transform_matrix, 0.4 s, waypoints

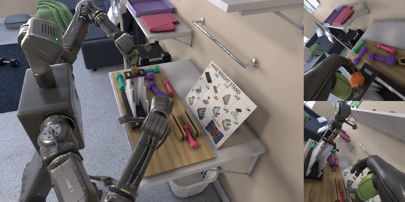R 398 -156 359, 21 42 -88, 40 79 47, 35, tips 15 22 124, 24 72 125, 6 72 125, -10 40 66, -21 39 60. L 399 248 311, 0 0 -100, -40 -92 -1, 35, tips 15 -21 125, 24 -71 125, 6 -71 126, -10 -40 65, -21 -39 59. Base. Camera 196 -733 953, 22 72 -66, 96 -29 -1
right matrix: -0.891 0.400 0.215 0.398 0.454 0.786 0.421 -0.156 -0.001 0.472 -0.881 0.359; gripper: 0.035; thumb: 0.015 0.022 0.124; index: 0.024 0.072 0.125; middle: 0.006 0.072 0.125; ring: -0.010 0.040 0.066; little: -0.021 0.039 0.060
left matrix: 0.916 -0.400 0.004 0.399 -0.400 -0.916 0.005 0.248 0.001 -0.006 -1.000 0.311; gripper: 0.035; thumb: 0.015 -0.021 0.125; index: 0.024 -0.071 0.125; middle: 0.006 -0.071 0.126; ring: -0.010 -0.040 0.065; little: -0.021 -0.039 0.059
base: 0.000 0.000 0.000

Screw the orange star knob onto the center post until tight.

right matrix: -0.891 0.400 0.215 0.398 0.454 0.785 0.421 -0.156 0.000 0.473 -0.881 0.358
left matrix: 0.642 -0.767 -0.002 0.398 -0.767 -0.642 0.000 0.247 -0.001 0.001 -1.000 0.310; gripper: 0.019; thumb: 0.016 -0.037 0.121; index: 0.023 -0.062 0.123; middle: 0.006 -0.062 0.123; ring: -0.010 -0.040 0.061; little: -0.020 -0.039 0.055
